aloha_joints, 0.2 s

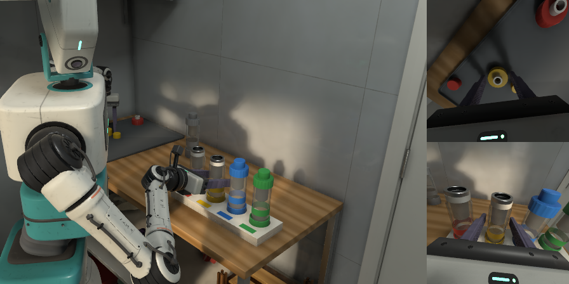R joints 37 12 -78 113 -21 -65 -118, 474 131 946, 81 49 -31, 52 -86 0, 68. L joints 91 109 -107 52 -81 78 29, 107 798 875, -1 0 -100, 100 -6 -1, 70. Torso joints 380. Camera 187 -981 1547, 21 90 -38, 98 -22 4
[1.596, 1.902, -1.866, 0.916, -1.413, 1.355, 0.511, 0.55, 0.643, 0.213, -1.356, 1.968, -0.362, -1.129, -2.058, 0.53, 0.380]

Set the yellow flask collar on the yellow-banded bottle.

[1.595, 1.903, -1.865, 0.917, -1.413, 1.355, 0.508, 0.34, 0.642, 0.213, -1.356, 1.968, -0.362, -1.129, -2.058, 0.53, 0.380]
